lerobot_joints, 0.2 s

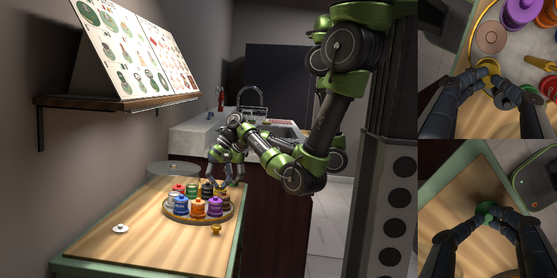R joints 13 -18 125 -13 -69 -160, 390 -314 40, 0 0 -100, -85 53 0, 5, tips 0 -12 144, 12 11 146, -12 9 146. L joints -48 11 103 -37 -101 -127, 420 -62 96, -9 9 -99, 94 33 -5, 5, tips 0 14 144, 12 -7 147, -12 -10 146. Torso joints 650. Base. Camera 294 1088 477, 15 -97 -18, -99 -16 5
{"right_j1.pos": 12.5, "right_j2.pos": -18.4, "right_j3.pos": 124.7, "right_j4.pos": -13.2, "right_j5.pos": -68.7, "right_j6.pos": -159.7, "right_grip.pos": 4, "right_thumb_x.pos": 0.0, "right_thumb_y.pos": -12.2, "right_thumb_z.pos": 144.3, "right_index_x.pos": 11.5, "right_index_y.pos": 11.2, "right_index_z.pos": 146.0, "right_middle_x.pos": -11.5, "right_middle_y.pos": 8.6, "right_middle_z.pos": 146.1, "left_j1.pos": -48.0, "left_j2.pos": 11.4, "left_j3.pos": 103.4, "left_j4.pos": -36.9, "left_j5.pos": -101.2, "left_j6.pos": -126.9, "left_grip.pos": 4, "left_thumb_x.pos": 0.0, "left_thumb_y.pos": 13.6, "left_thumb_z.pos": 144.4, "left_index_x.pos": 11.5, "left_index_y.pos": -6.6, "left_index_z.pos": 146.7, "left_middle_x.pos": -11.5, "left_middle_y.pos": -10.2, "left_middle_z.pos": 145.8, "t1.pos": 650.1, "forward.pos": 0.0, "left.pos": 0.0, "turn_left.pos": 0.0}

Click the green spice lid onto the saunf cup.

{"right_j1.pos": 8.3, "right_j2.pos": -16.4, "right_j3.pos": 126.4, "right_j4.pos": -15.6, "right_j5.pos": -73.4, "right_j6.pos": -156.5, "right_grip.pos": 0, "right_thumb_x.pos": 0.0, "right_thumb_y.pos": -3.2, "right_thumb_z.pos": 140.7, "right_index_x.pos": 11.5, "right_index_y.pos": 5.6, "right_index_z.pos": 144.1, "right_middle_x.pos": -11.5, "right_middle_y.pos": 2.6, "right_middle_z.pos": 143.7, "left_j1.pos": -47.9, "left_j2.pos": 11.5, "left_j3.pos": 104.1, "left_j4.pos": -36.9, "left_j5.pos": -102.0, "left_j6.pos": -127.7, "left_grip.pos": 9, "left_thumb_x.pos": 0.0, "left_thumb_y.pos": 17.7, "left_thumb_z.pos": 144.3, "left_index_x.pos": 11.5, "left_index_y.pos": -10.1, "left_index_z.pos": 146.7, "left_middle_x.pos": -11.5, "left_middle_y.pos": -13.7, "left_middle_z.pos": 145.8, "t1.pos": 650.0, "forward.pos": -0.1, "left.pos": 0.0, "turn_left.pos": 0.0}
